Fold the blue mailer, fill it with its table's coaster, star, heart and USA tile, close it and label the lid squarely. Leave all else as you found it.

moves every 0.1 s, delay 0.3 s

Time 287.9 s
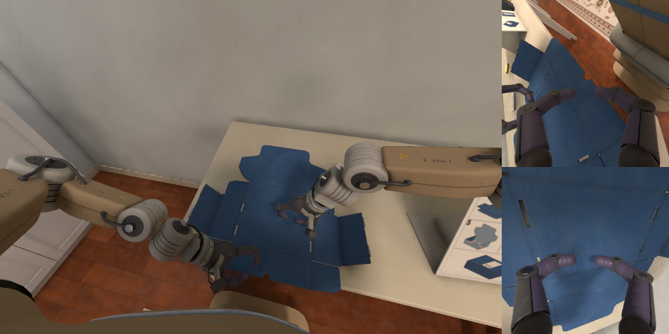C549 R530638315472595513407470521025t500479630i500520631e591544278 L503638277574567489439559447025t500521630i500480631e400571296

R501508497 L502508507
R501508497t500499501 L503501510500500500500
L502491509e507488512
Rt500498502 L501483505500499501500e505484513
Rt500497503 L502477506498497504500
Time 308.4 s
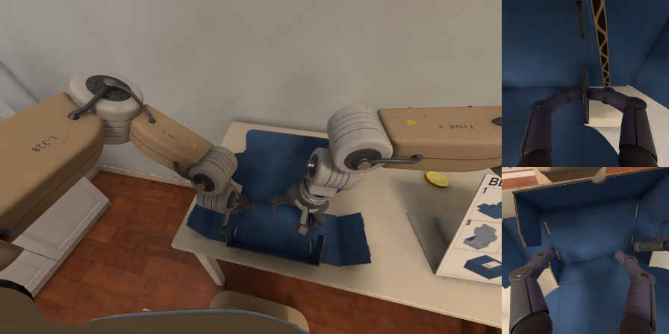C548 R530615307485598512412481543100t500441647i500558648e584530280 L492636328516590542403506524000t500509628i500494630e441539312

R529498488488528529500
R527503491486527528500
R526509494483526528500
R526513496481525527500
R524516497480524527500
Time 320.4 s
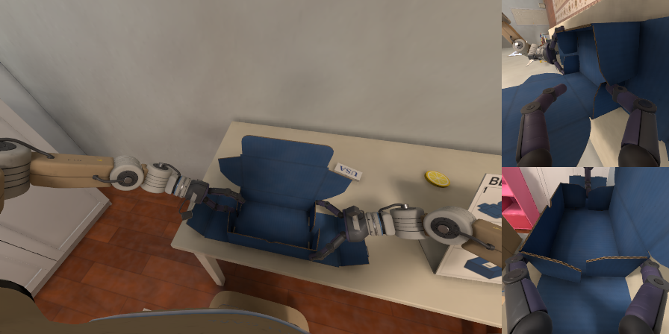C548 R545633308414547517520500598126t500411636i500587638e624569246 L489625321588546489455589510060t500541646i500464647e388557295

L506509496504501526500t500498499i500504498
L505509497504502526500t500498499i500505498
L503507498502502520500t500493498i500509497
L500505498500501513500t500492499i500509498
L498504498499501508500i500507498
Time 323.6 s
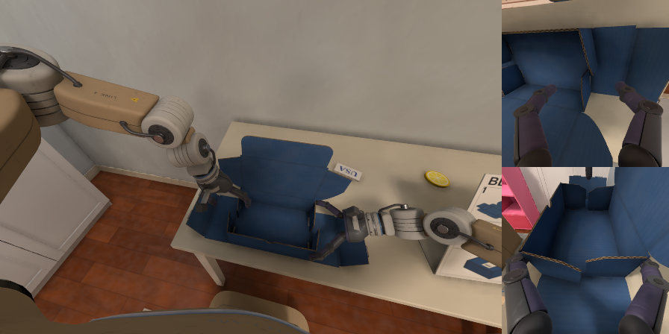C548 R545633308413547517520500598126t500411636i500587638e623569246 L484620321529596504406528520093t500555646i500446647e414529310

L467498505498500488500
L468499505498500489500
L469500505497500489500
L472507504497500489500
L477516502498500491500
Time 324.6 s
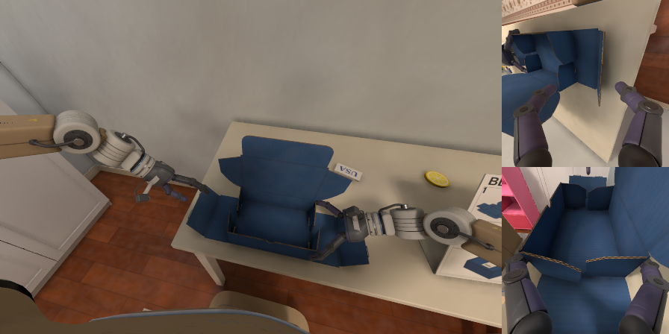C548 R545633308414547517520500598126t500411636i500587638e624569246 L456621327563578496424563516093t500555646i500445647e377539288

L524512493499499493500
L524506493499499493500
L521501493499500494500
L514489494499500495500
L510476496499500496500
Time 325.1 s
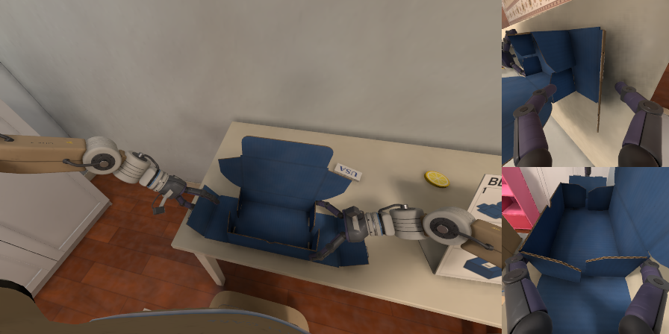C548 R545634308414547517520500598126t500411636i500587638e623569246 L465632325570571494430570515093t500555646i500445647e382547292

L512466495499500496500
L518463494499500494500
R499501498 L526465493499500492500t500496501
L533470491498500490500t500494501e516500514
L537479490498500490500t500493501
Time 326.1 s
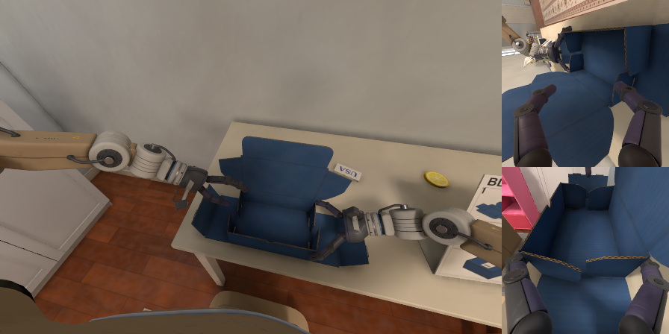C548 R545634308414547517520500598126t500411636i500587638e623569246 L490610320585552491449585511091t500553646i500445647e385547295

L460523507503500511500
L463534506503500511500
L472543504502500511500
L481546501501500510500e521512517
L491531500501500506500
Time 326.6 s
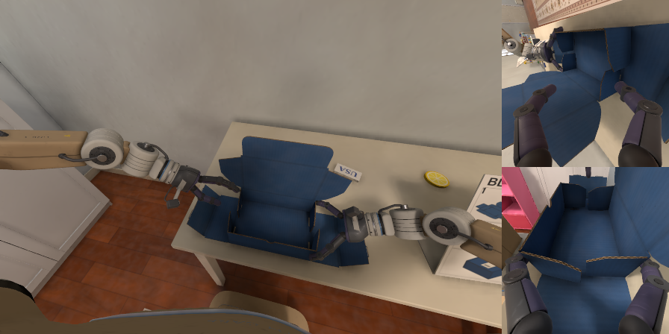C548 R545634308414547517520500598126t500411636i500587638e623569246 L480615322580559493442580512093t500555646i500445647e382545292

L497512499
hold
hold
L517489491500501505500t500503500
L535479483500502510500t500503499
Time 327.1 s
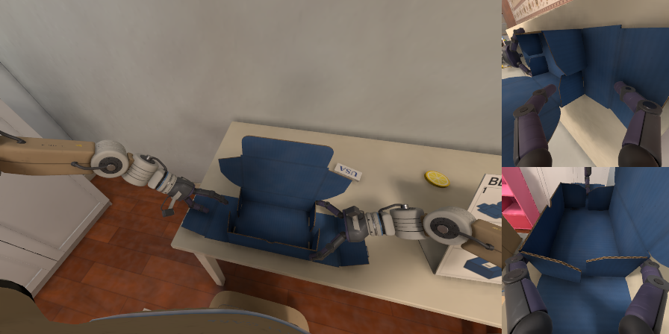C548 R545634308414547517520500598126t500411636i500587638e623569246 L471631324572569494432572514092t500554646i500445647e384548294

L542478472497505513500t500501500
L536486466494507513500
L529494479496505508500t500499500e543491524
L525499496
L525500501
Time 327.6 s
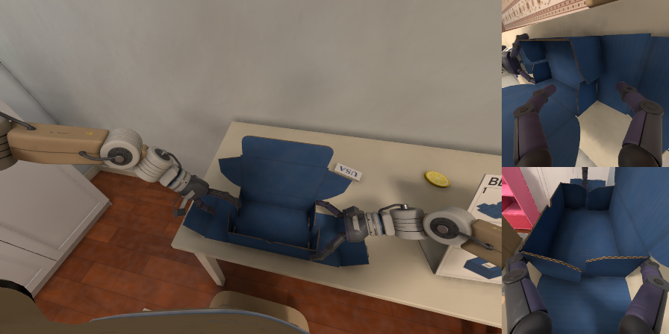C548 R545634308414547517520500598126t500411636i500587638e624569246 L482625317563577490424564516094t500556646i500445647e391544300

L526500497
L527500491
L525500486t500496501
L520500483t500496501
L515500481
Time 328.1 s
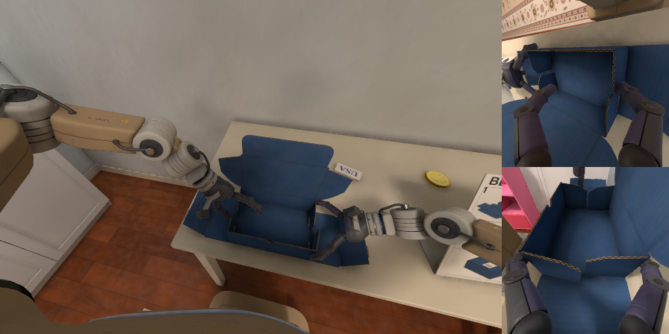C548 R545633308414547517520500598126t500411636i500587638e624569245 L496623313556581484420558517097t500559645i500445647e407541308

L510500481
L507500482t500498500
L503500485
L501500488
L500500493
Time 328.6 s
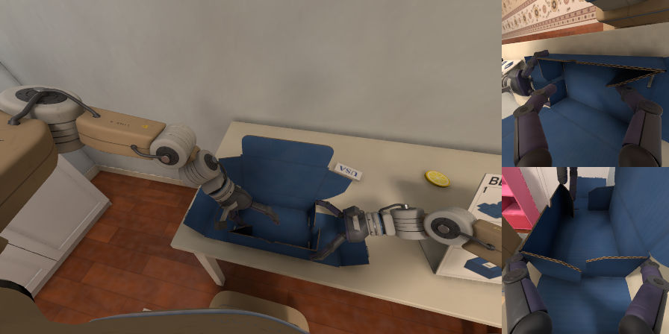C548 R545633308414547517520500598126t500411636i500587638e623569245 L506623305557581485421559517093t500555646i500445647e415543310

L500501498
L497501506t500499500
L493501514t500501500e503496501
L488501520t500501500
L483501520
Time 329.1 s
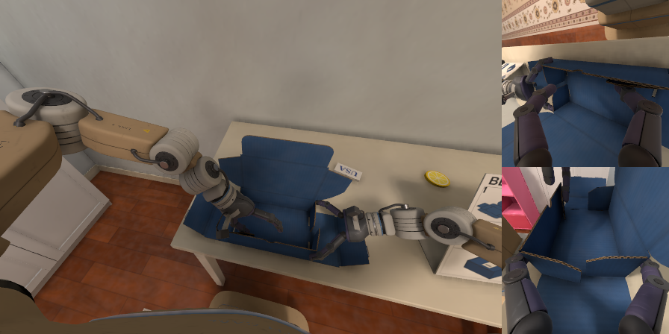C548 R545633308414547517520500598126t500411636i500587638e623569246 L508623301557581485421559517092t500554646i500445647e416544311

L479501516t500501500
L477501512
L477501506
L475499503
L469493502501499500500
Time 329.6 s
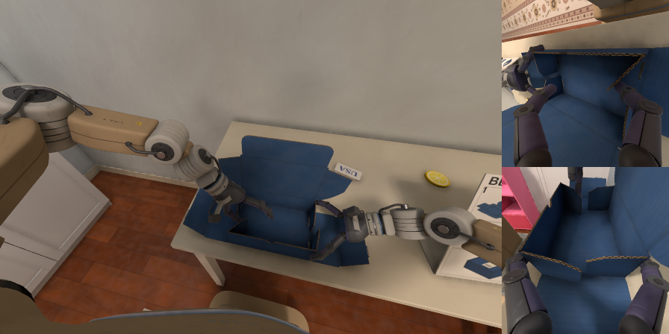C548 R545633308414547517520500598126t500411636i500587638e623569245 L501623311557581484421559517093t500555646i500445647e410542309

L462486505503498499500
L462481514505496497500
L465479522506495497500e478488486
L462485521504496498500
L457493516502498499500
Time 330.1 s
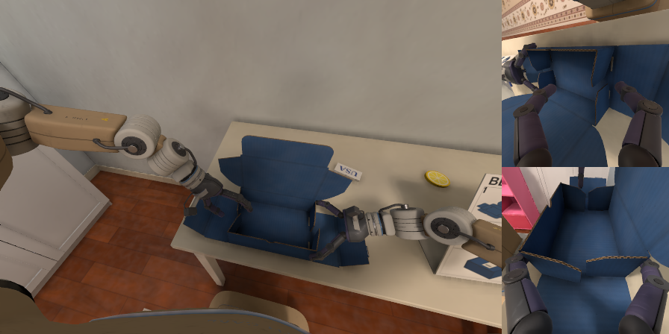C548 R545633308413547517520500598126t500411636i500587638e623569245 L486620315558581487421559517093t500555646i500445647e396539303

L453499512
L455502509
L472502504500500500500
L491501500
hold
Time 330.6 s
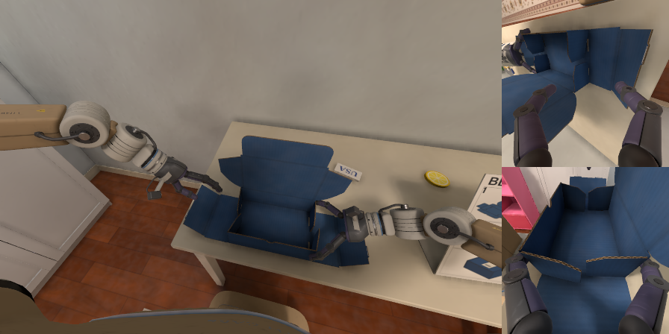C548 R545633308414547517520500598126t500411636i500587638e624569246 L464613325562579496423561516093t500555646i500445647e379536290

hold
hold
hold
hold
hold
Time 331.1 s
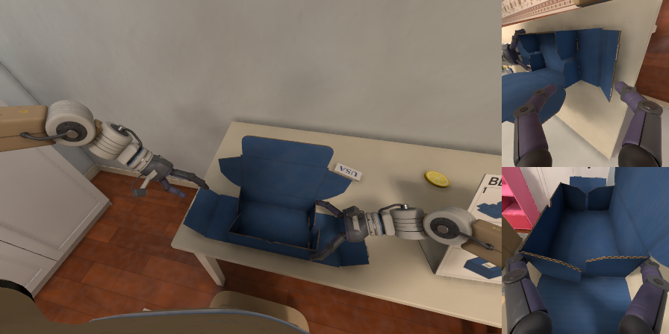C548 R545633308414547517520500598126t500411636i500587638e624569246 L457614327562579496423562516093t500555646i500445647e377536287

Rt500508505i500490505
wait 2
L500500498
Rt500509505i500489506
Rt500507504i500491505 L500503498
Rt500502501i500497501 L498520498500500499500
Rt500499499i500501499 L498537497500500498500
Rt500497497i500503498 L504541496500500498500
L513534494500500498500e524518522
L524524492
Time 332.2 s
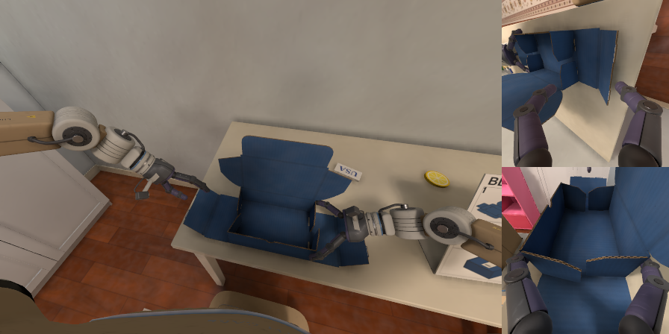C548 R545634308414547517519500598126t500411636i500588637e623569246 L457620327563578495424562516093t500555646i500445647e377538288

L530513491
Ri500497502 L529507491500500499500
Rt500502502 L523501492500500498500
Ri500496502 L515488495499499495500
L510475495498500492500
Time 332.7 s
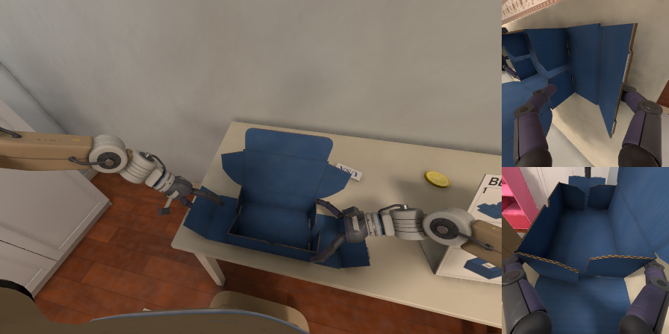C548 R545634308414547517520500598126t500407633i500593634e623569245 L468633324565576495425564516093t500555646i500445647e384546294

L511468495498500491500
Rt500503503i500496503 L514468495499500491500t500498500
Rt500504503 L511479496499500494500
L505493497t500496500
Rt500505503 Lt500496501
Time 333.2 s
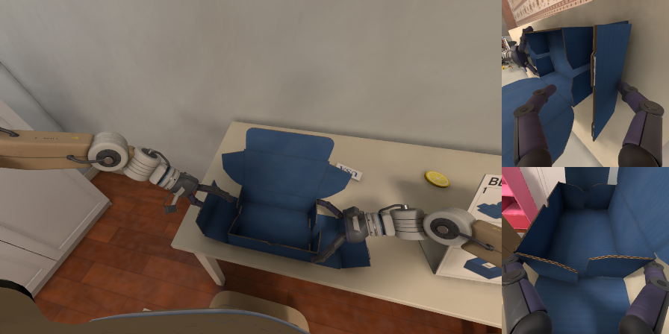C548 R545634308414547517520500598126t500406633i500592635e624569245 L476623322573568493433573514096t500559646i500445647e384546294

Ri500495503 Lt500495501
Rt500505503
Ri500494503
Lt500496500
Rt500505502
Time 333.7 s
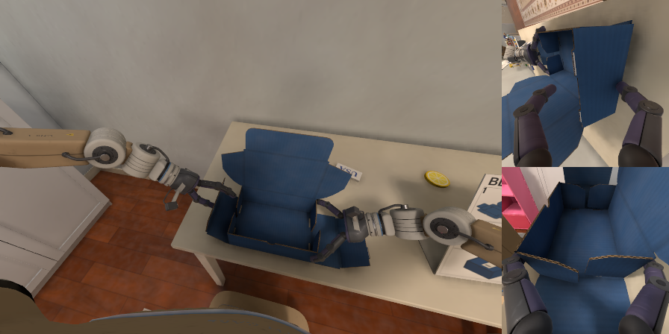C548 R545634308414547517519500598126t500407634i500592635e623569246 L478619322575566493436575514094t500556646i500445647e383545293

Ri500495503
hold
hold
Rt500503503 L510490494500500497500t500498500
L516482491499500495500e512497511
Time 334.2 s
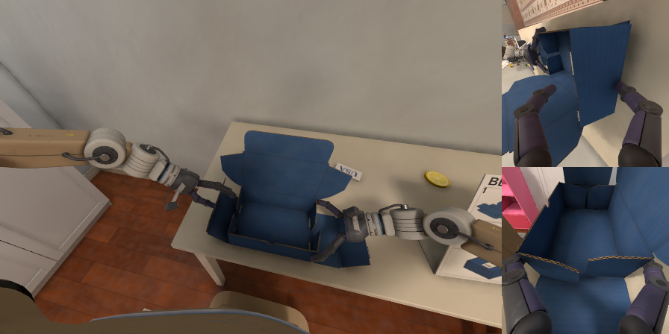C548 R545634308414547517519500598126t500408634i500591635e623569246 L478619322575566493436575514092t500555646i500445647e383545293

L503492494499500498500e510498509
Ri500496503 L485510500500500502500
L477525503501500504500t500499501
L478534503501500506500
L485537501501500506500
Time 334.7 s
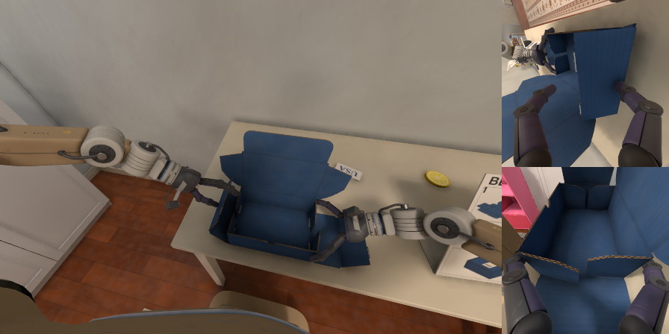C548 R545634308413547517519500598126t500408634i500590636e623569246 L480615321577564493438577513092t500554646i500445647e383543294

L493535499501500505500t500501500
Rt500503502 L502523497501500502500
Ri500496502 L510507496501500499500
L513491495500500496500t500501500
Rt500503501 L512481495499499494500
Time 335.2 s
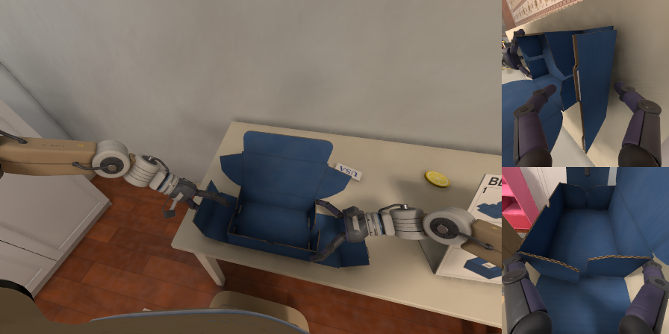C548 R545634308414547517519500598126t500408635i500591636e623569246 L472632322571570493431571515092t500554647i500445647e384548294

L511475496498499493500
L513473495498500491500e508498507
L517475495498500491500t500500499
L520479494498500490500
L522487493498501489500t500498500
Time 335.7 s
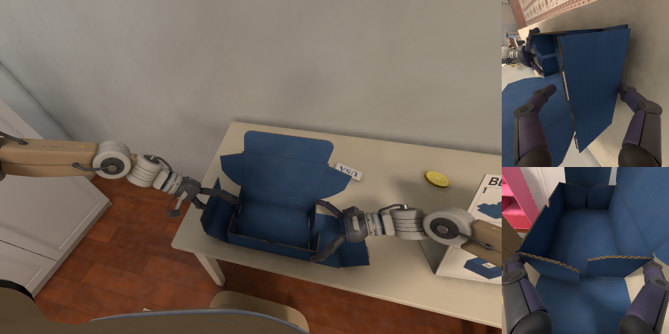C548 R545634308414547517520500598126t500408634i500591635e624569246 L479625321577563493438578513094t500556646i500445647e384549294

L522494493498500489500t500497501
L514498495499500493500t500496501
hold
Rt500502502 Lt500496500
hold
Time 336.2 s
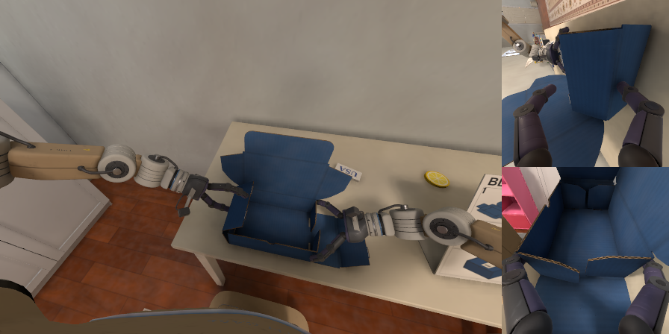C548 R545634308414547517520500598126t500408634i500591635e623569245 L490617319587548490453588510095t500558646i500445647e386551294

L500501498500500499500t500499500i500506500
L498502499499500496500t500501500i500512500
L496505500498500493500i500512500
L496510500499500494500i500512500
L497515499500500497500i500512500
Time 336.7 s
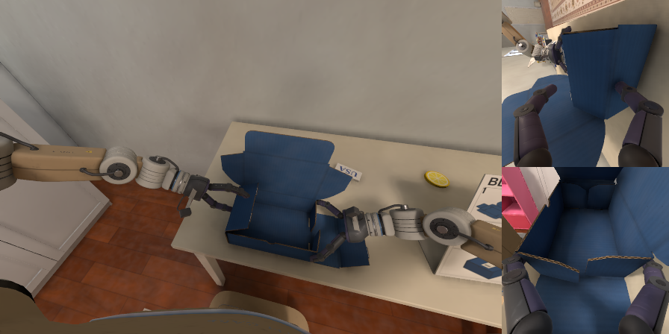C548 R545634308414547517520500598126t500408634i500591635e623569246 L490617319588546490455589510091t500556646i500448647e386552294

L499519498500500501500i500512500
L502521498501500506500i500512500
L506518497503499514500i500512500
L508515496505499521500t500488500i500507498e526487523
L507512496505500524500t500487501
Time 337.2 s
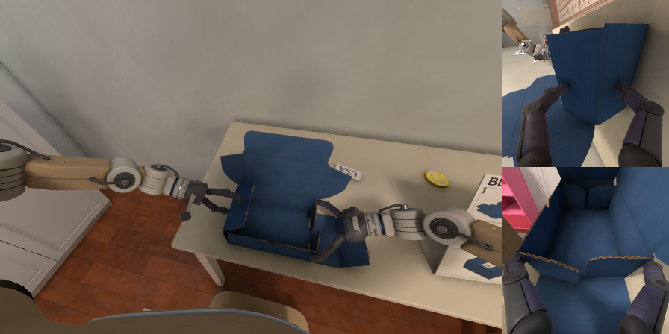C548 R545634308414547517520500598126t500408634i500591635e623569246 L488624319590542489459591509073t500557646i500467647e387557294

L506510497505501525500t500487500i500507498
L506509496505501525500t500494500i500508499
L505509497504501526500t500496500i500508499
L503507498502502520500t500496500i500508499
L500505499500502513500t500494500
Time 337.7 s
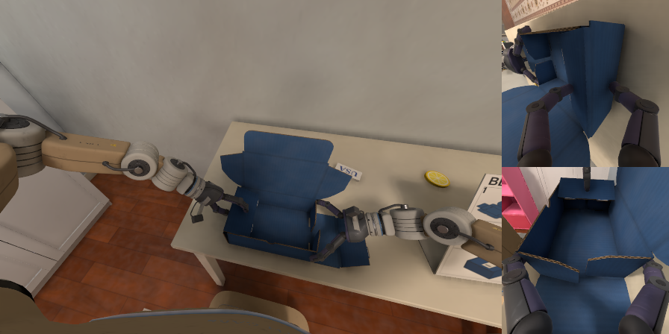C548 R545634308414547517520500598126t500408634i500591635e623569246 L491631319568573494428568516052t500544646i500475645e396550302

L498505498499501509500t500494499
L497505498498501508500t500495499i500507499
L497506499497502508500t500494499i500509498
L497505499498502508500t500494500i500511498
L497504498498501508500t500494499i500512497
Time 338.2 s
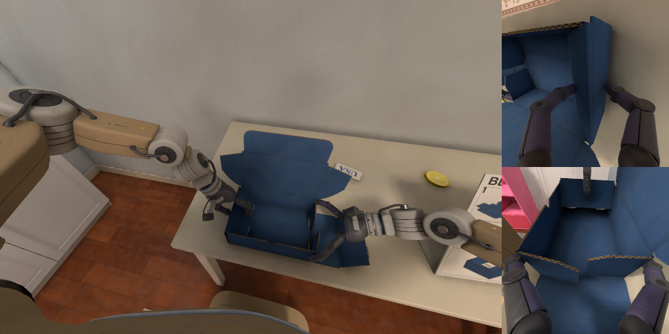C548 R545634308414547517520500598126t500408634i500591635e623569246 L492634319545589494413545519040t500537646i500480645e411543309

Rt500503501 L498503498498501506500t500493499i500512497
L498502498t500493499i500513497
Lt500492499i500514496
R498499498 L498500498t500491498i500516494
Lt500490498i500518493
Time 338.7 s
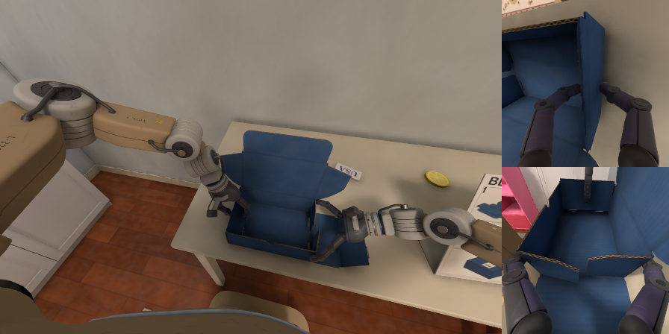C548 R545634308414547517520500598126t500408634i500591635e623569246 L491636319534594489408535520025t500529645i500487644e419541311

Lt500489497i500519492
Lt500488497i500519492
R500500497t500502502 Lt500486496i500520491
Lt500485496i500521490
Lt500484496i500523489
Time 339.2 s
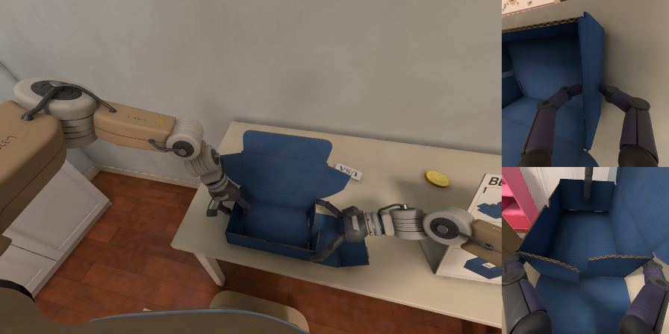C549 R545633308414547517520500598126t500408634i500591635e623569245 L491635319533594489408535520021t500528645i500490645e420541311

L499501497500500501500t500483495i500524488
L498503497499501504500t500482494i500525486
L497506498497501508500t500481494i500526486
L496507498496501513500t500481494i500527485
L496507498496502515500i500527485
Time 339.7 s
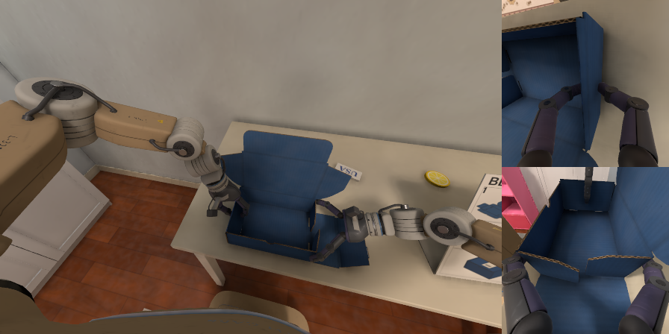C549 R545633308414547517520500598126t500408634i500591635e623569245 L491636319532594489408534520018t500526645i500492645e420541312

L497506497497501510500t500484494i500527484
Ri500497502 L497504497i500525486
Lt500491497i500518491
Lt500495499i500512495
R498500498t500494494i500507497 Lt500499500i500506498
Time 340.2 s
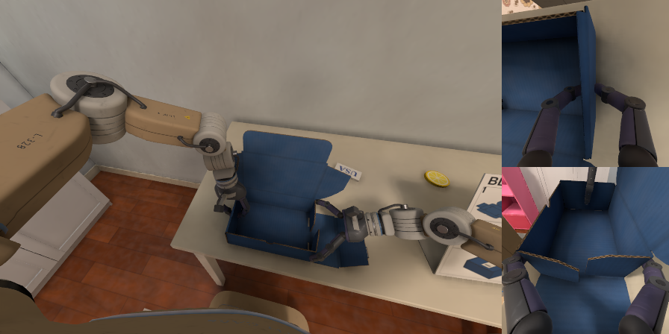C548 R545634308413547517520500598126t500408634i500590636e623569246 L490637320514598483404518521006t500520644i500497643e433539313

R496500497500501500500t500491492i500510495 Lt500501501i500504500
Rt500491492i500510494 Lt500502501i500501500
R500500496t500495496 Lt500503501i500501500
R506498492t500499499i500502498 Lt500503501i500501500
R514494478 Li500500501
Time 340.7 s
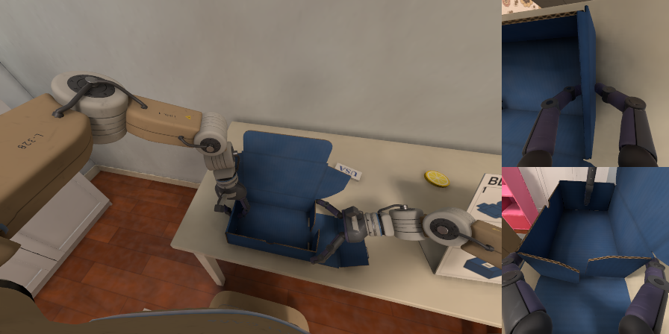C548 R544634308414547518520500598126t500401628i500599632e623569245 L490637320514597483404518521010t500522645i500495645e434539313

R516487467503498497500
R505477468512493491500 Lt500501500
R493468475521488485500 Li500500499
R486464484526485480500 Lt500501500
R483464490529483477500
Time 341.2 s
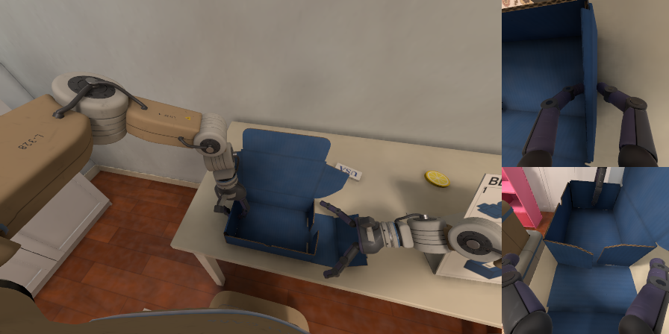C548 R550629298415550518519496598126t500399627i500602629e629566238 L489638319514597483404517520016t500526646i500493646e434540312

R482465493529482477500 Lt500497499i500505498
R484468494526484480500e493479526 Lt500493498i500511496
R491483496514491489500 Lt500487496i500518492
R496495498504497496500 Lt500486496i500518491
Lt500489497i500514493
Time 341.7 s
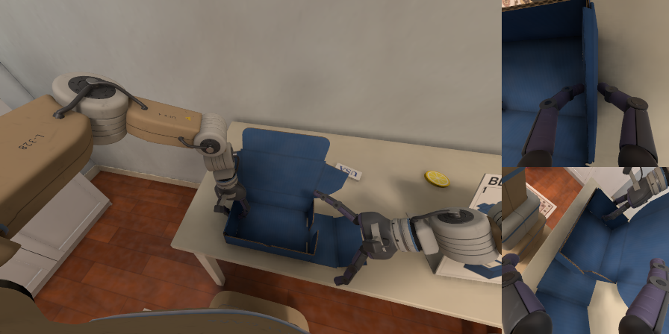C548 R543611292432568526480448583126t500399627i500602629e634554236 L489638319514597483404518520017t500526646i500492645e434540313

Lt500493498i500509496
L498500497t500497499i500505498
Rt500501502i500499501 Lt500498500i500504499
Rt500524518i500488510 Li500505498
Rt500557529i500452526 Li500506498
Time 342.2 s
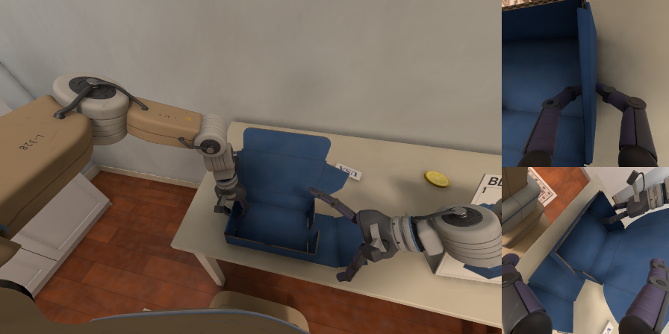C548 R542608292435570528472443578126t500399627i500602629e633550240 L489638319514597483404517520010t500523645i500496645e434540312

Rt500586522i500426526 Lt500495499
Rt500600497i500429517
Rt500585476i500446503
hold
Rt500517489i500494499 Li500507497
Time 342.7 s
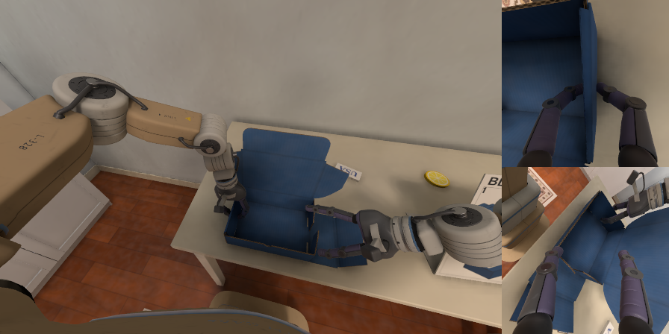C548 R542608292435570528472443578062t500471657i500550656e633550240 L489638319514597483404518520012t500524646i500495646e434540312

Rt500507494i500481494
Rt500496498i500476481
Rt500484502i500476463
Rt500482501i500483455
Rt500484503i500485464
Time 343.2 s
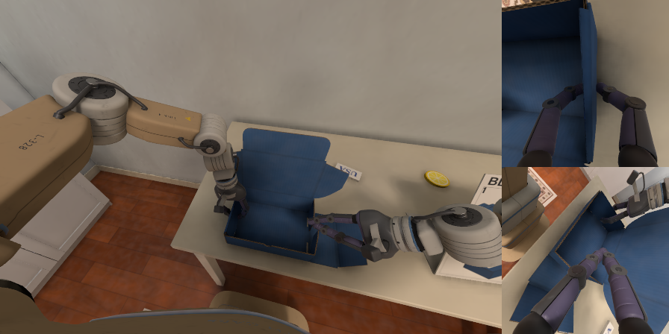C548 R542608292435570528473443578000t500519645i500528656e633550240 L489638319514597483404518520012t500524646i500495646e434540312

Rt500496498i500497479
Rt500496500
Rt500497500i500503497
R492501499502498499500t500498501i500501498 Lt500497499i500505498
R473504503507493494500 Li500504499
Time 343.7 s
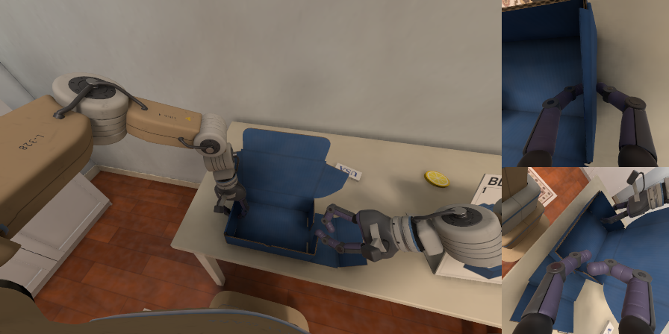C548 R542608292435570528473443578000t500502645i500511611e633550240 L489638319514597483404518520012t500524646i500495646e434540312

R456506506511488490500i500499499 Lt500498500i500503499
R448506508512487489500 Lt500499500i500502499
R448506507513487489500
R449506507513486488500e447499547 Li500502499
R448507506513486488500e443496542 Lt500499500
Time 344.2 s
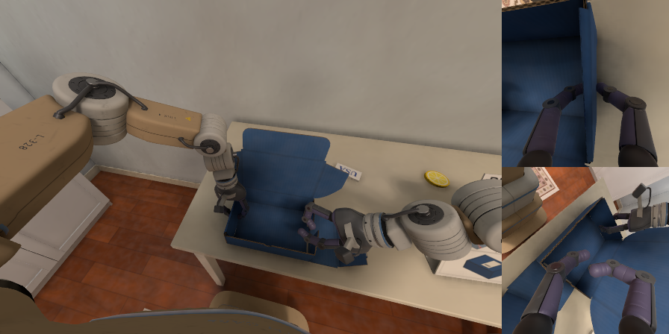C548 R530610295438573528458438567000t500500646i500512609e626552251 L489638319514597483404518520013t500524646i500495646e434540313

R448506506513487489500e442496533
R449506506513486489500 L499501496i500502500
R450507506513486489500 Lt500499500
R453510505511488490500
R464516503507493493500 Li500502499
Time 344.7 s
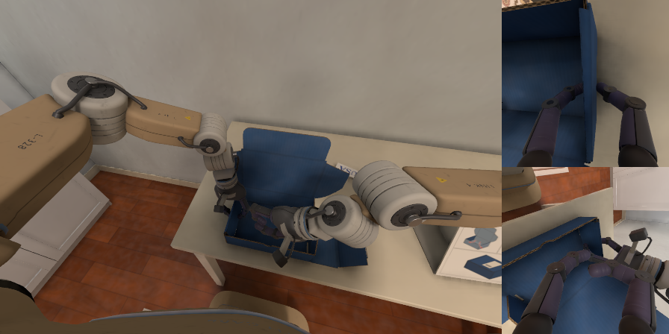C549 R503613300446578532432437537000t500500646i500512609e597551274 L490638319514597483404518520014t500525646i500494646e434540312

R477519501504497497500
R490517499
R499515498
R503513496e507507498
R504512496
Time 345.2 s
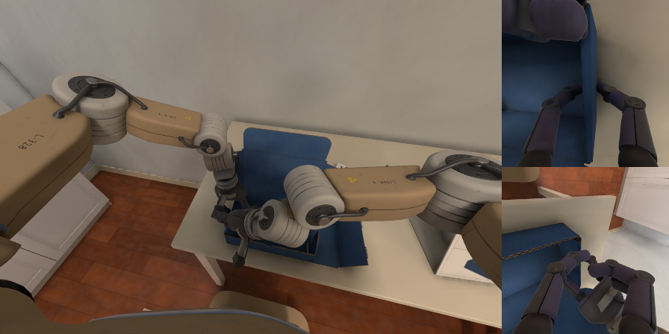C549 R485621303451580535420443517000t500500646i500512608e572552280 L490638319514597482404518520014t500524646i500493647e435540312

Rt500494504
R501506496t500491506
hold
Rt500488508
Rt500487508 Lt500495498i500508496
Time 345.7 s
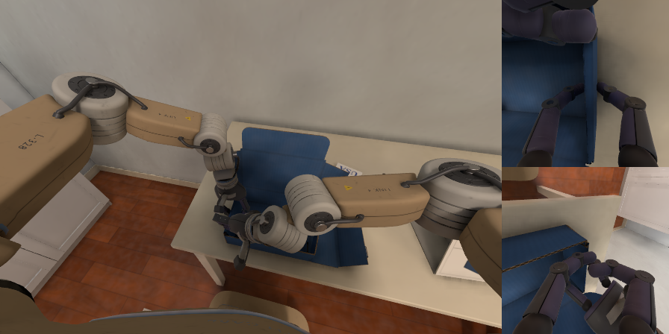C548 R485625303450579536420442517000t500509640i500512608e573555280 L490638319514597483404518520015t500525646i500493647e434540312

R499504496t500486509 L498501497t500484494i500522487
R499503497t500487508 L497501498t500473488i500535475
R499501497t500485508 L497500498t500468484i500538469
R500500497t500484508 Lt500472486i500535472
R500499497t500483508 Lt500472486i500536471
R500499497t500482508 L499498497
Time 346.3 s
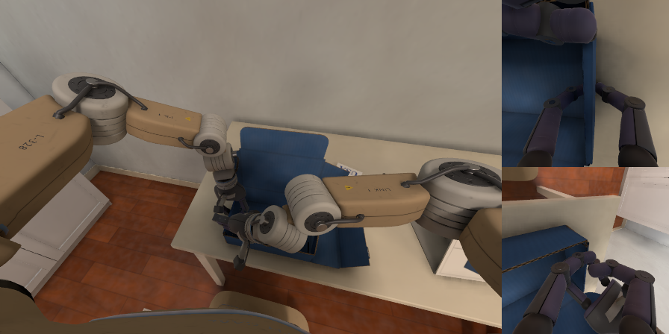C548 R485624303450579536420442517000t500508642i500512608e573555280 L489638319514597483404518520004t500520645i500500644e434540312

R499499497t500482507
Rt500483506 Li500537470
R502506498
R504511498t500487504
R505515497t500487505
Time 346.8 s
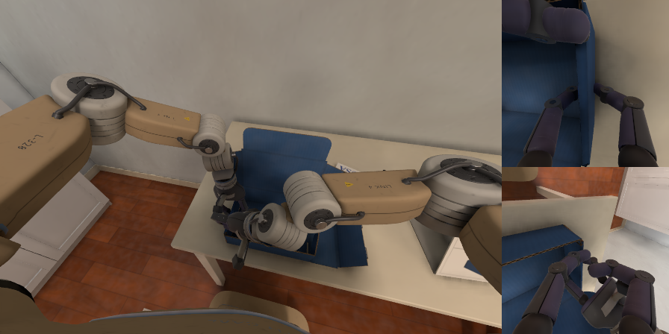C548 R484622303450579536420442517000t500499647i500512608e572554280 L489638319514597483404518520002t500518644i500499644e434540312

R504515497t500485506
R503513497
Rt500479509
hold
Rt500477510
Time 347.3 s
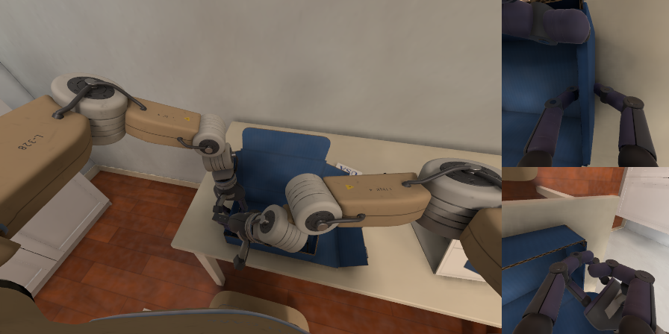C548 R485624303450579536421442517000t500506643i500512608e573555280 L489638320514597483404518520002t500519644i500500644e434540313

R501510496t500476510 Lt500482492i500526482
R502512496t500475511 Lt500496499i500507497
R502514496t500473511 Lt500501500i500499500
R502515496 Lt500503500i500497500
R502515496t500471512 Lt500506500i500491500
R502514496 Lt500511500i500477500
